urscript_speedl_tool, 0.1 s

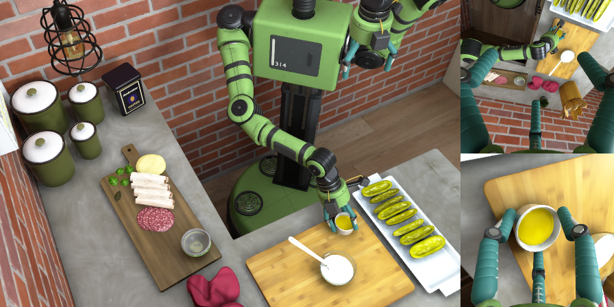R 289 1277 710, 36 88 -32, 65 -48 -59, 61. L 276 798 856, 0 100 0, 95 0 -31, 102. Camera 2239, -3 80 61, 100 3 0

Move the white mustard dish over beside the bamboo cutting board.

speedl(in_tool([0.000, 0.000, 0.000, 0.00, 0.00, 0.00]), a=5) # right
rq_move(40) # right
speedl(in_tool([-0.015, 0.024, 0.060, 0.04, -0.07, 0.08]), a=5) # left
rq_move(0) # left
